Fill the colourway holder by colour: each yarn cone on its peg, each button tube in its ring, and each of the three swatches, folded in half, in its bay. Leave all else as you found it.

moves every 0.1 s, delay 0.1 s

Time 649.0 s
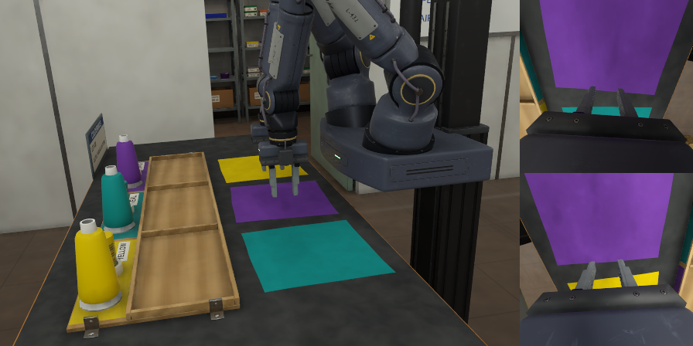C518 R504603571500600500401500490040e520468572 L509603520501600500599499511040e522473491

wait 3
R500500499
L501500500
R501500500
hold
hold
R501507499500499500500 L501507500
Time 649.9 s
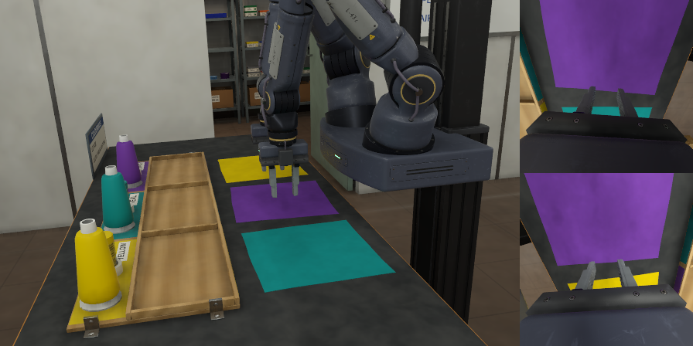C518 R504603571500600500401500490040e520468572 L509603520501600500599499511040e522473491

R501516499 L501516500
R500523499 L501523499500501501500
R500525499499499500500 L501525499
R501520500 L502520499
R501513500 L501513500
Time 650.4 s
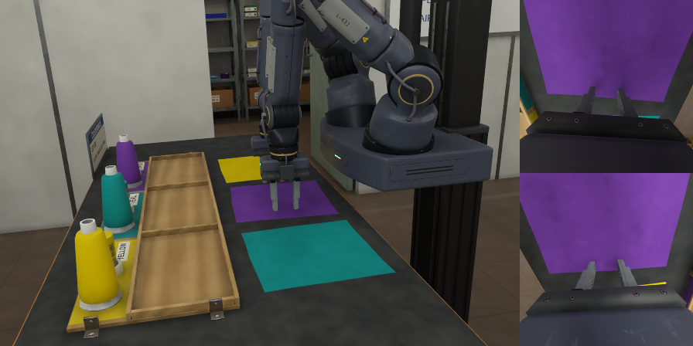C518 R504613570501600500401500488040e511475571 L509613519500600500599500511040e516478498

R501507500500500501500 L501507500501500500500
R501504500500500501460 L501504500501500500460
R501504500 L501503500
R500504500500500500500
hold
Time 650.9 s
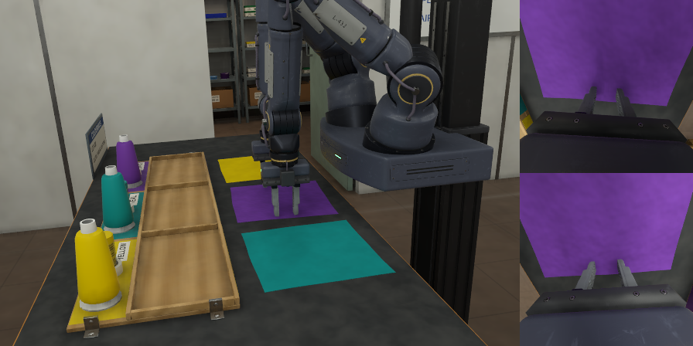C518 R504615570500600500401500488040e507478571 L510615519500600501599500511029e513480502

hold
hold
hold
hold
hold
R501492501 L500492499
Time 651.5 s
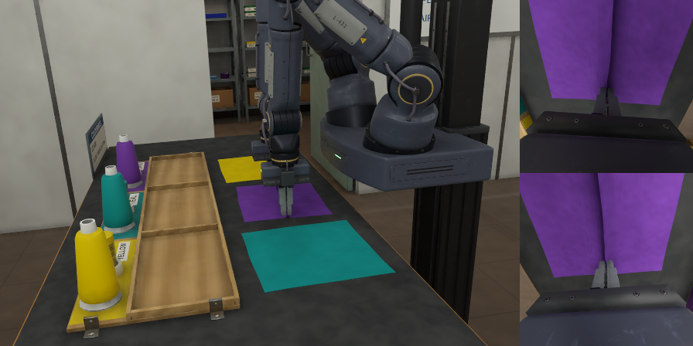C518 R504615570500600500401500488002e507478571 L510615519500600501599500511002e513480502

R500479501 L500478499
R501461502 L501461499
R500449503e553460504 L502449499
R496445506501500501500e557462508 L497445502499500501500
R488448509501500502500e550470514 L490448506499499501500
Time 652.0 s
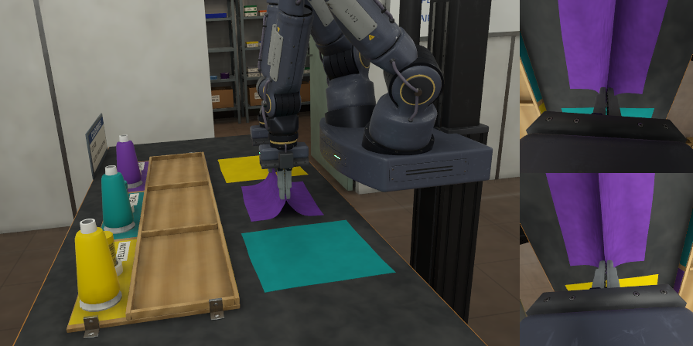C518 R503601571500600499401500488002e522466573 L509601519499600501599501511002e524472489

R476454517500500503500e534478521 L478454513499499503500
R466462524500499505500 L469462519499499505500
R459471529500499506500 L462471524498499506500
R456479531500499508500 L458479527498499507500
R453487534500499509500 L456487530498499508500
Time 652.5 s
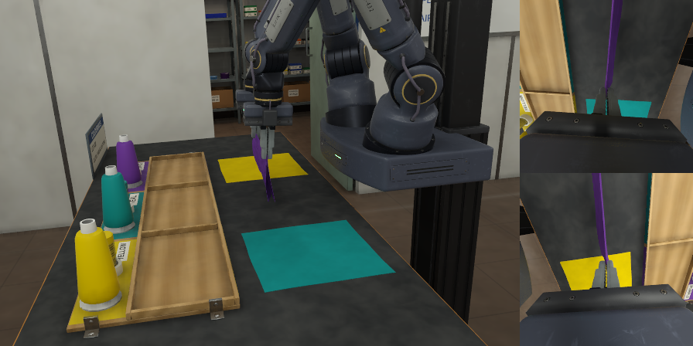C518 R490579579493600498401493487002e537455584 L497579527493600500599507512002e535464485

R452493535500499510500 L454493531498498510500
R452498535499499510500 L454498531498498510500
R452499535499499510500 L454499531498499510500
R451500536499500511500e474509522 L454500532497499510500
R452500535499500511500 L454500531497499511500
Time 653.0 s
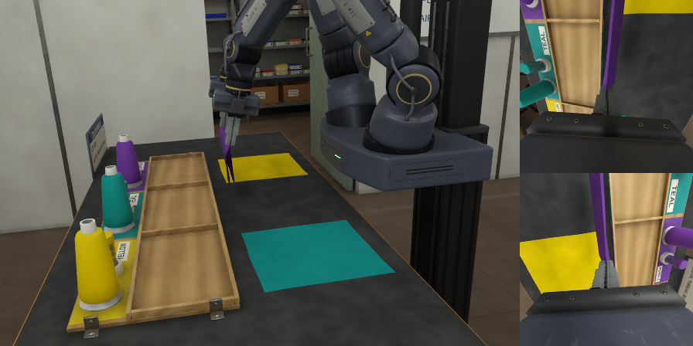C518 R466576595478597495404477485002e527456597 L474576544478597498597522514002e526468499

R452500535500499510500 L455500531498499511500
R451499536499499510500 L454500531498499511500
R451500535499499511500 L453501531498498510500
R451500535499500511500 L452502531498499510500
R451502532499500510500 L453503528498499510500
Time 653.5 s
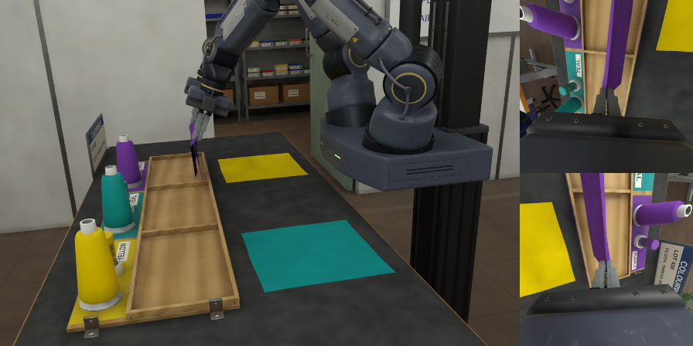C518 R444576611464593493408463485002e515462611 L453576559463593495592538514002e517477516

R449503530499500510500 L451504526498499510500
R449505528499500509500 L450505524498499509500
R450507527499500509500e474530520 L451508523498500509500
R459515523499500508500e475532519 L459516519498500508500
R471524520500501506500e478532522 L471525516499500507500
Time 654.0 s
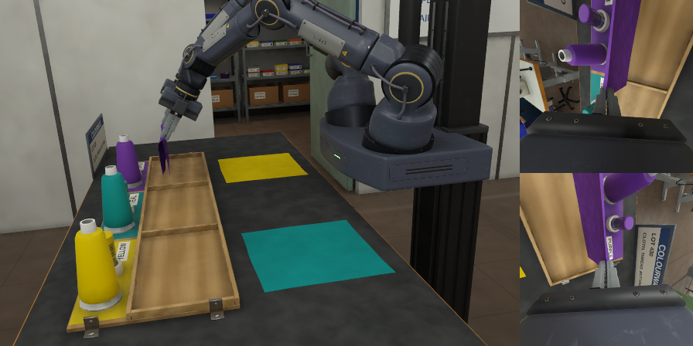C518 R417578628449585490416448485002e504474624 L426578576449585492584552514002e509495532

R493531514500501504500e487526525 L493531510
R512534509 L513534505
R526534507 L527535503499500501500
R532534508 L532534503
R534532508 L534531504e506500512
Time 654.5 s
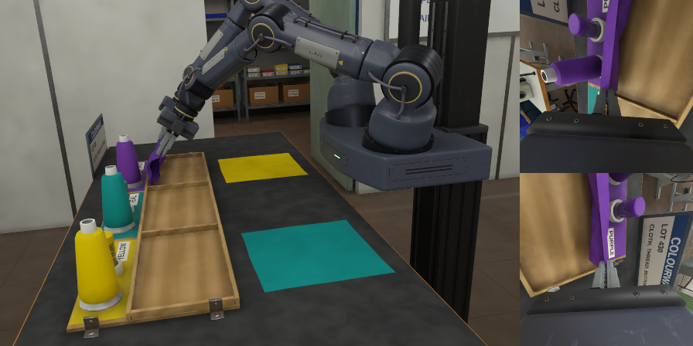C518 R413592633444582489419443486002e499486637 L422592582444582491581557514002e507506541

R535530508 L534531504e508501515
R532525507 L532527503e508502516
R529521507e510515527 L530522503
R525516506 L527517502
R520511504 L521513501
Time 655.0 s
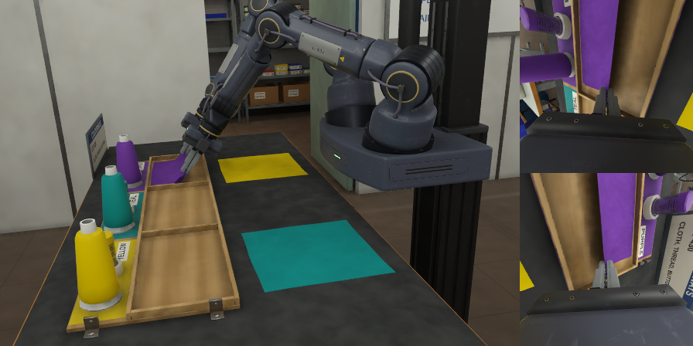C518 R431608637444582490419443486002e505494654 L440607585443582491581557513002e512505548

R513507503 L513508500
L505503498
hold
hold
R500499501500500501514 L501500498500500500514
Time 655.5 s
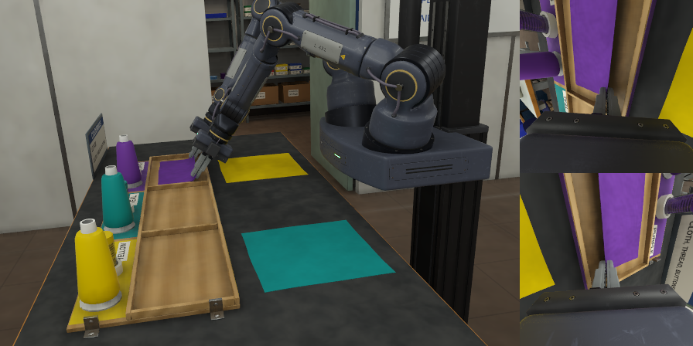C518 R436611637444582490419443486002e507496658 L445611586444582491581557514002e514504551

hold
hold
R501500501501501500500
L502500499
hold
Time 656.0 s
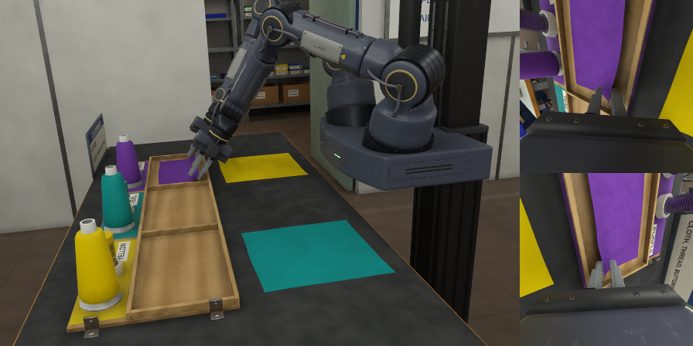C518 R436611638443582490420442486016e507496659 L445611585444582491581557514016e514504551

R502500500
R506494501 L505492501
R512485502 L511483501
R515473502 L515472502
R517466502500500500524 L517467502500500500524
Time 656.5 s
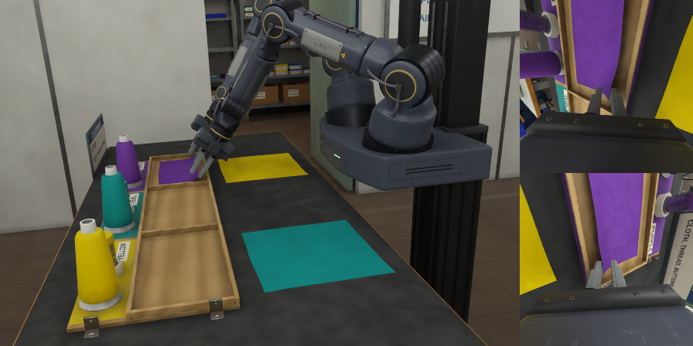C518 R437609638443582490419443486016e509493659 L446609586444582491581557513016e515501551

R520464502500500497500 L520465502500499498500
R525466503501500494500 L526467503501499494500
R533480504502500489500 L535481504502500489500
R542499505503500485500 L542499505503500484500
R547511506504500482500 L547512507503499482500
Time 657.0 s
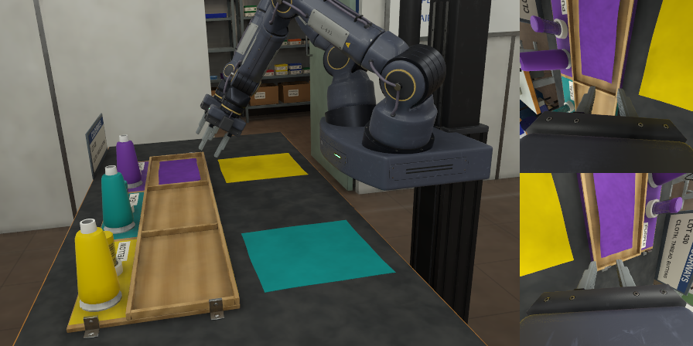C518 R449593640450586491415449485040e519475650 L459593587450586492585551515040e520487546

R549513507504500482500 L548514508503499482500
R549512507504500482500e490492471 L550513507503500482500
R548511507504500482500 L548512507504500482500
R546510505504499483500 L547512507504499483500
R543510505504500484500 L543511506503499484500
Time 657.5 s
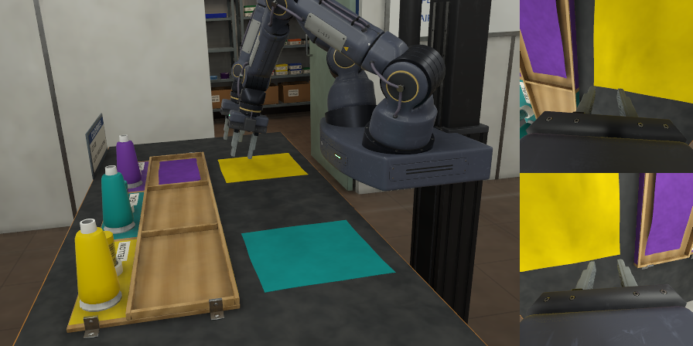C518 R471599643476597496404476483040e515470636 L481598591476597496596524516040e516488540

R536508504503500487500 L536508505502500487500e489511492
R524505503502500491500 L524505503502500491500
R514502501501500495500 L514502502501500495500
R506501500 L506501500
hold
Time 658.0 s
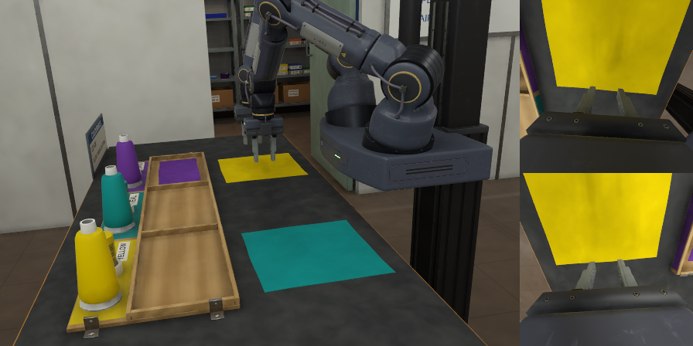C518 R488603645498600500402498482040e511470631 L498603593499600500598501518040e512492537

hold
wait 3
R501499498 L501499498
hold
hold
hold
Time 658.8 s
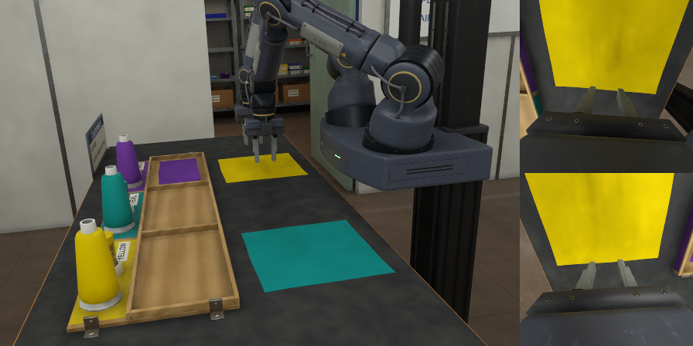C518 R489603644499600500402499482040e511470630 L499603593500600499598500518040e512492536

R501506499500499499500 L501507499
R500515498 L500515499
R500522497 L500522500501499500500
R500525497 L500525500
R501520497500499500500 L501521499
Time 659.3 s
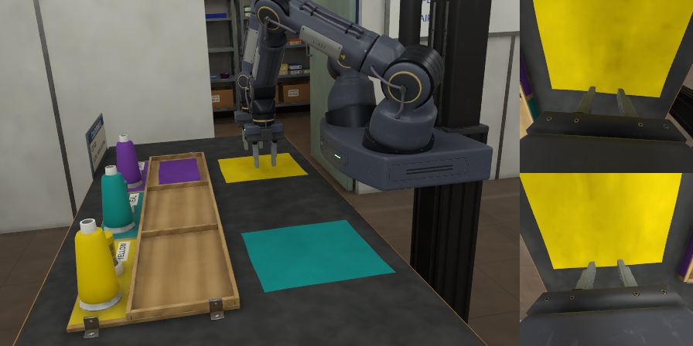C518 R489609644500600500402500481040e507474632 L498609593500600500598500518040e511495538

R501513498 L501513499
R501507499 L501506500
R501504500500500500460 L502504499500500500460
L501503499
R501503500
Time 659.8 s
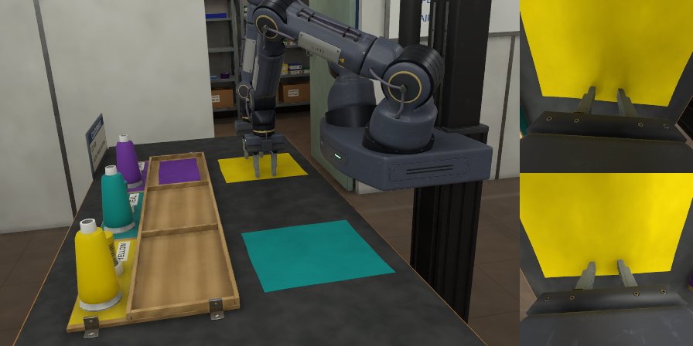C518 R489615643500600500402500481040e503480634 L498615593500600500598500519040e510499540

hold
L501503499
hold
hold
hold
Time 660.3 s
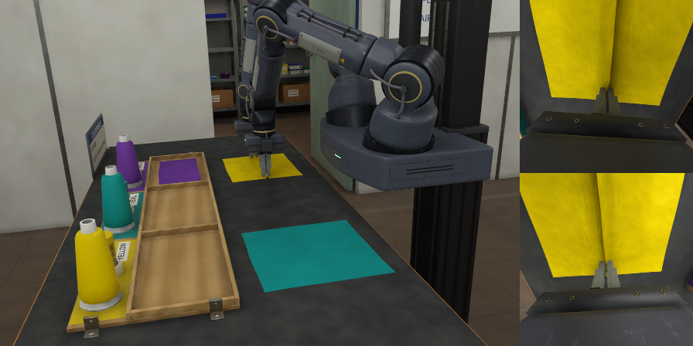C518 R489615644500600500402500481002e503480634 L498615593500600500598500519002e509500540

hold
R502491500 L501491498
R502477500 L501478497
R501460500 L501460498
R501449500e533463481 L502449496
R499444495500501501500 L500444490
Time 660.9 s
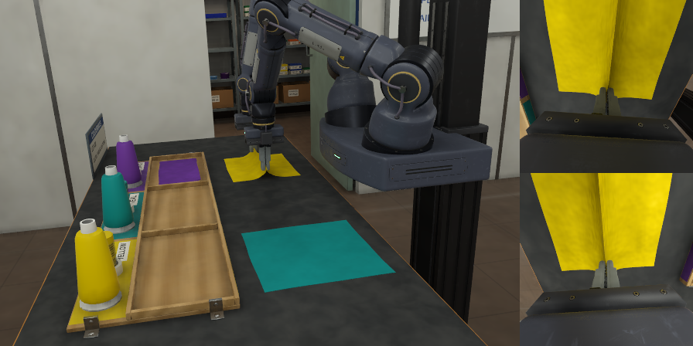C518 R489607644500600500402500481002e508473632 L498607593500600500598500519002e511494537

R496446487500501502500 L497447482499500501500
R492453476500500503500 L492455470499500503500
R487459465500500505500 L489461459498500505500
R486470456500501506500 L487471450498500506500
R485478452500501506500 L485479446497500506500
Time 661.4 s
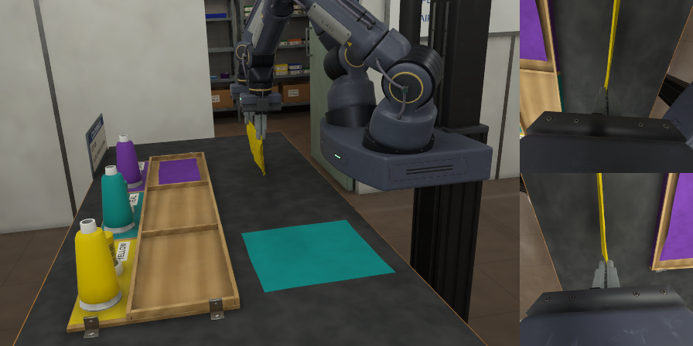C518 R485582634496600499402496481002e528457622 L495582583495600501598505519002e518477522

R484487449499500506500e505494478 L484488443497500505500e511485461
R484493446499500506500 L484494441497500505500
R484497445500500506500 L485499440498500505500
R484498444500501506500 L485500439498500505500
R485499446499501506500 L485501441498500505500
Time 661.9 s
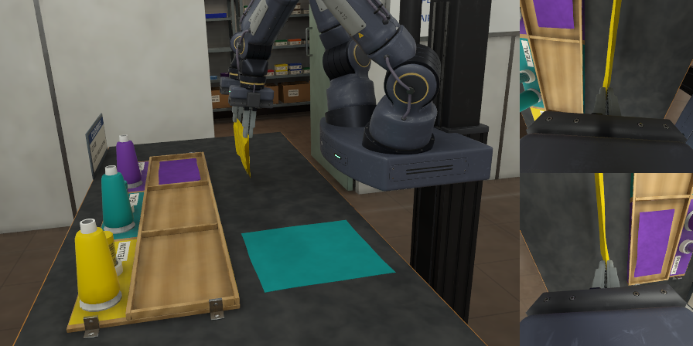C518 R477576607486599497403486482002e531454611 L486576556485599499597515518002e525469503

R485499447499500506500 L485501441497499505500
R484499446499500506500 L486501441497499505500
R484500445499500506500e496507458 L485500440498500505500
R485500446499500505500 L485500441498500505500
R484500445500500505500 L485500440498500505500
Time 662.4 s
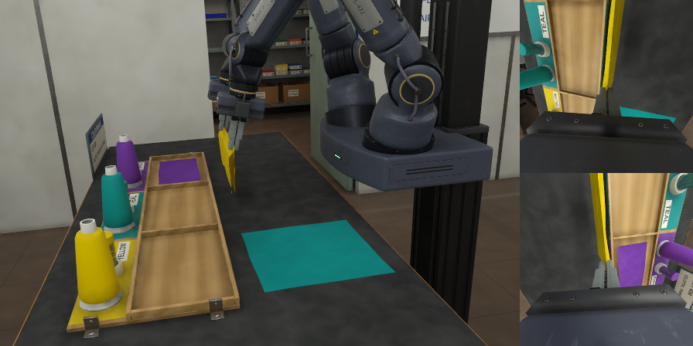C518 R469575582478597496404478482002e529456593 L479576531477597497596523518002e532466488

R484500446500501506500 L485501441498500505500
R484500446499501506500 L485501441498499505500
R485500446499500506500 L485500440498499505500
R485500446499500506500 L485500441498500505500
R485500447499500506500e505521460 L485500441498500505500
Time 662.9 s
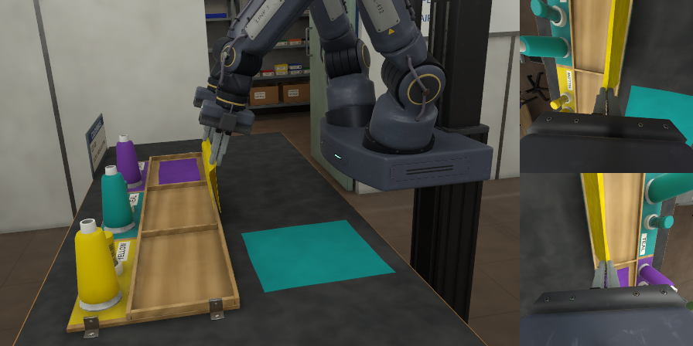C518 R460576551469595494407468483002e529463572 L469576499468595496593532517002e538466475

R484500447499501505500 L485500442498500505500
R484500446499501505500 L484499441497499505500
R484500448499501505500 L484500442498499506500
R484500448499500506500 L484500442498500506500
R484500448499500506500 L484500443498500506500
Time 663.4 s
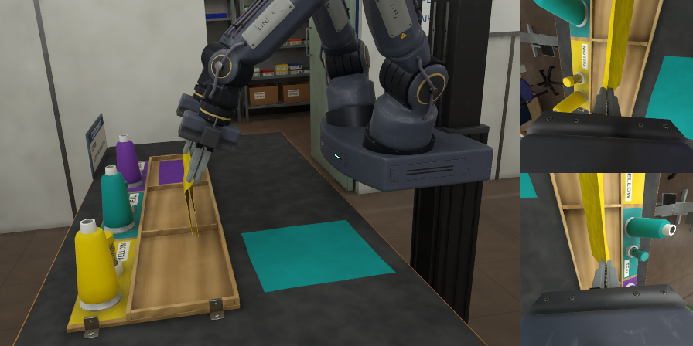C518 R451576522461592493410460484002e530474554 L460576471460591494590540516002e542470464

R482502448499500507500 L482501443498500506500
R480504450499500507500 L481504445498500506500
R477506450499500507500e493546472 L478506445497499507500
R475509452499501507500 L477508447497499508500
R480516459499500507500 L481515454498499507500
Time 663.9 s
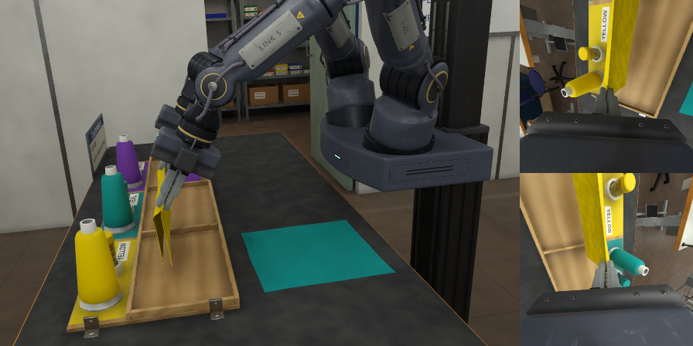C518 R442576497452587491414451485002e529492539 L451577446452587493586549515002e543481451

R489524469499500506500 L489523464498500506500
R503532484499500504500 L503531479
R515535499 L516534494
R526536507500500501500 L527535502499499501500
R531534509 L532533505
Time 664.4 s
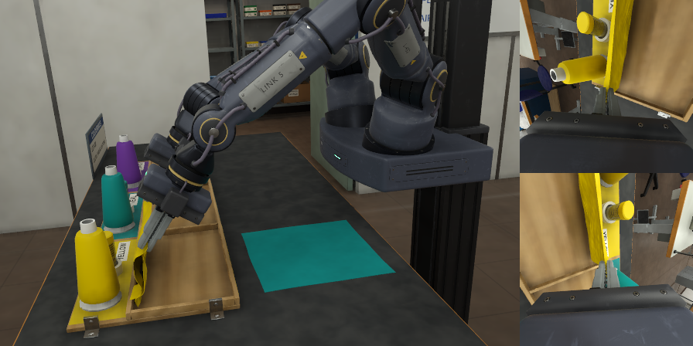C518 R438590481444582490419443486002e528510532 L447590429444582491581557514002e541493443

R534533510 L535532505
R534530510 L535529505
R531526510 L532525504
R530523509 L530521504
R525517508 L526516503
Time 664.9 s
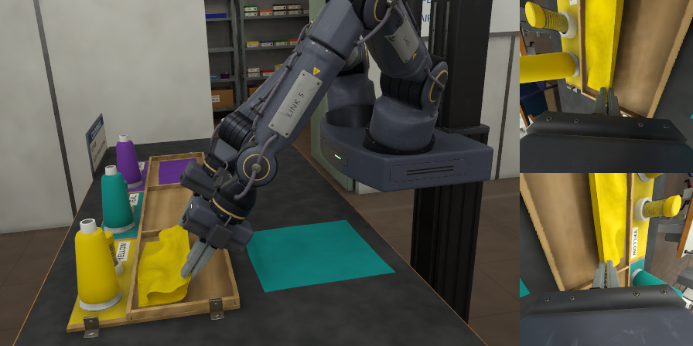C518 R454605483444582490419443486002e540512527 L463605432444582491581557514002e538491445

R520513508 L521512502
R512508506 L513507501
R505504505
L502500499
hold
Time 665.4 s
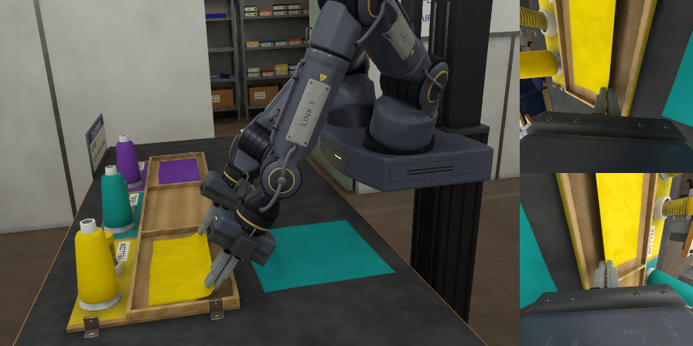C518 R462610485444582490419443486002e546513525 L471611433444582491581557514002e536491447

R500500504500500500514 L501499499499500500514
hold
hold
hold
L501500500
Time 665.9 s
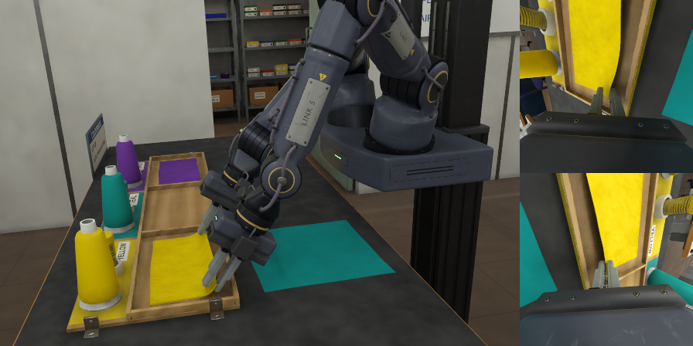C518 R462610485444582490419443486010e546512525 L471611433444582490581557514016e536491447

R501500501
R502498501 L502498501
R506491502 L506491502
R511482503 L511482503
R515472503e518481503 L514471504
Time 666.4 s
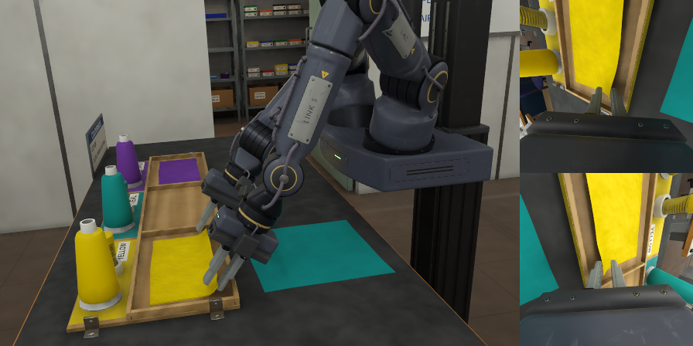C518 R463609486444582490419443486016e547511525 L473609433444582490581557514016e537490447

R517465504500500500524e519475506 L516465505501500500524
R520464505501500497500 L521464506501500497500
R525469507502500493500 L527469507501499493500
R534486509503500488500 L534485510502499488500
R542502512503500484500 L542502512503500485500
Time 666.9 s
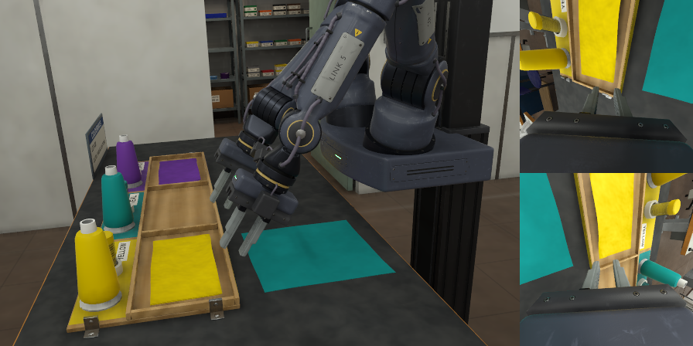C518 R474593488449586491416448485032e554497529 L483593435449586491584552515034e553477448

R546513513504500482500 L548513514504500483500
R547513512504500482500 L548513514504499482500
R547513512504499483500e492491507 L548512514503499482500
R546512512504499483500e491493506 L547512514503499482500
R543512512503500483500e490495505 L545511513503499483500
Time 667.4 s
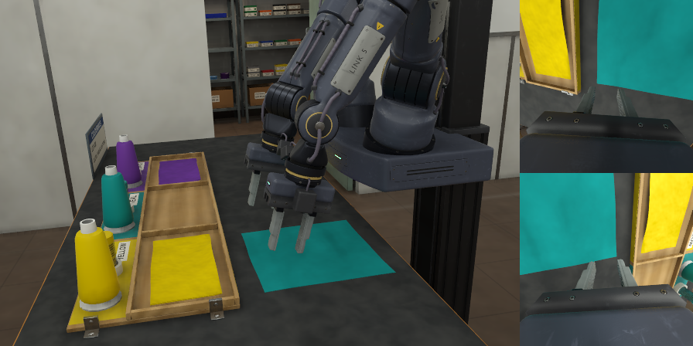C518 R498599493478597497404477481040e551487535 L507599441478597496596523518040e562475447

R540510510503500484500e489496504 L541509511503499485500
R530508509502500488500 L532507509503500489500
R523505507502500492500 L524505507502500491500
R512502504501500496500 L512502504
L504500502
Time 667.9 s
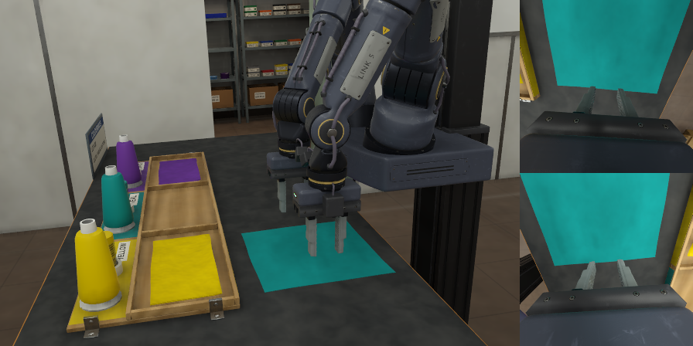C518 R514603497499600501402499481040e547485537 L524603445499600500598501519040e562475447

hold
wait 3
L500499502
R500500502 L500499503
R500500503
hold
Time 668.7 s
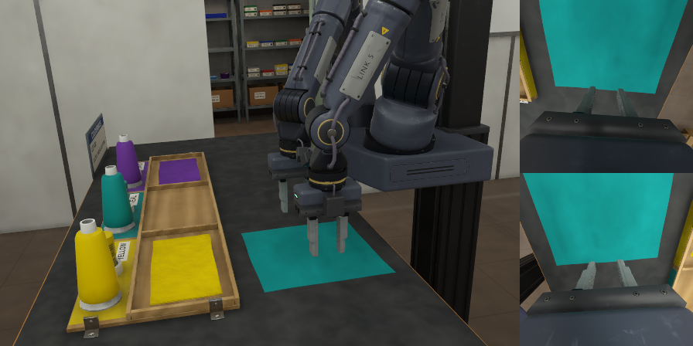C518 R514603497500600501402500481040e546485537 L524603445500600500598500519040e562475447

hold
hold
R501507500 L500507502
R501515499 L500515502
R501523499 L500523502e487518488
R501524498499499500500 L501525501e486520487
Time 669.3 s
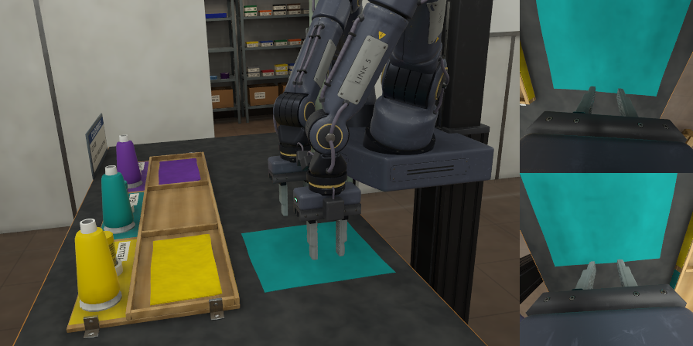C518 R514606497500600501402500481040e545487536 L524606446500600500598501519040e559477446

R501519499 L501520501e488516491
R501513500 L501513501500500500500e490510496
R501507501 L500507501
R501504501500500500460 L500503501500500500460
R500503501 L500503501
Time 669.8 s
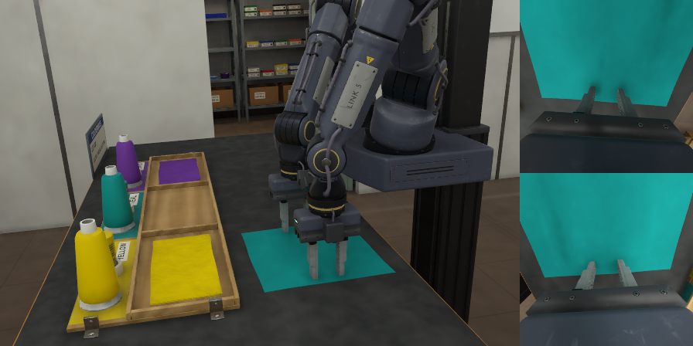C518 R514615496500600500402500480040e543493533 L524615446500600500598500519040e554484442

R500503501
hold
hold
hold
hold
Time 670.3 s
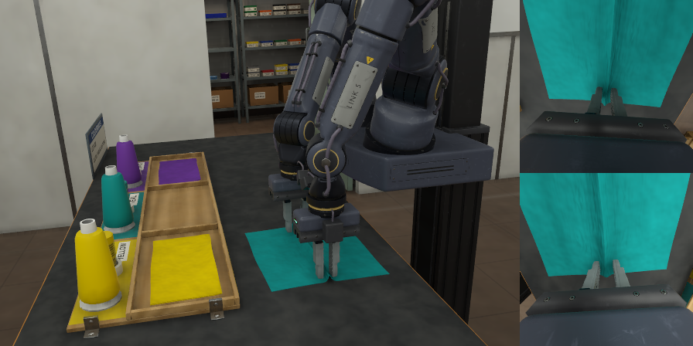C518 R514615496500600500402500480024e543494533 L524615446500600500598500519015e554484442

hold
hold
R500492502 L502491500
R500478503 L502478500
R500460503 L501460500
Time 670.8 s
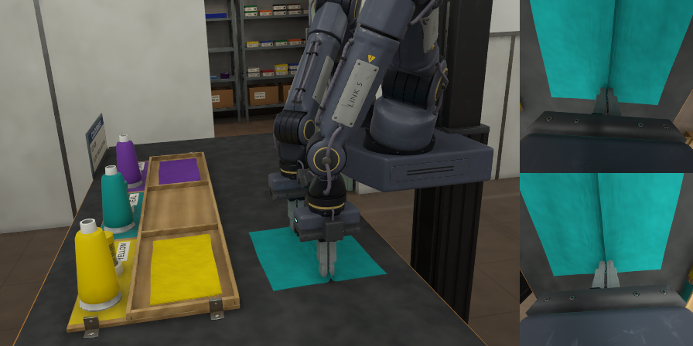C518 R514615496500600500402500480002e543493533 L524614446500600500598500520002e555484442

R500449504 L500449501
R495446507500501501500e510468521 L496445503500500501500
R488448511500501502500e509470522 L489447507500500502500
R478455517500500503500e503474522 L478453512499500503500
R468461523500500505500 L468460518498500504500
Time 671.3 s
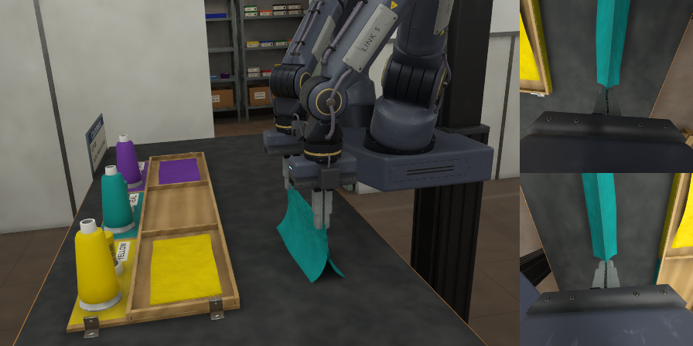C518 R511588499498600499402498481002e548478543 L521588448498600500598502519002e569469453

R460471529500501506500 L460469523498500506500
R456478531499501507500 L456477526498500508500
R454487533499501509500 L454485529498501509500
R453493535499501510500 L453492530497501509500
R453498535499500510500 L453497530497500510500
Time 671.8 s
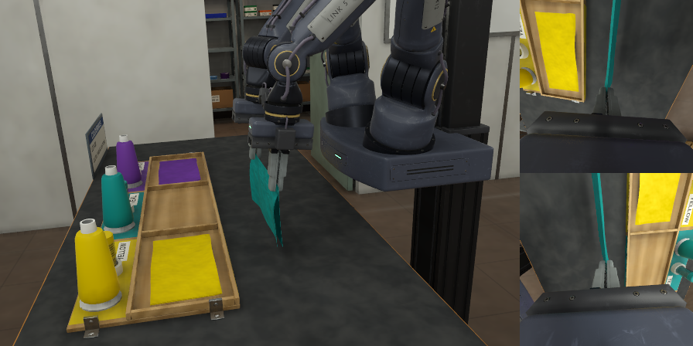C518 R490576512486599496403486482002e544468554 L500576461486599498597514518002e566464459

R452499536499500510500e486499508 L452498531497500511500
R452500536499501510500 L452499531498500510500
R452500536499501511500 L453499531498500510500
R451500536499501511500 L452499531497500510500
R453501536499501510500 L454499531497500510500
